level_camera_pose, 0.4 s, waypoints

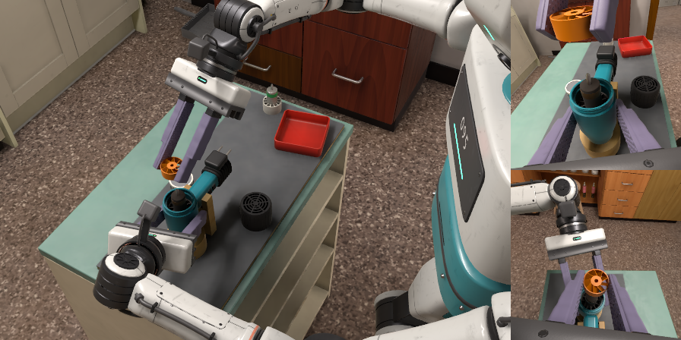R -156 707 628, -44 71 -55, -78 0 62, 36. L -155 836 630, 20 53 82, 97 0 -24, 59. Base. Camera 1721, -2 75 66, 100 3 0
R461677407456571445422500562036 L461709407520553582597500476059 B500500500

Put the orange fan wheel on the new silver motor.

R474687441444571458440500580000 L461709407520553583597500476049
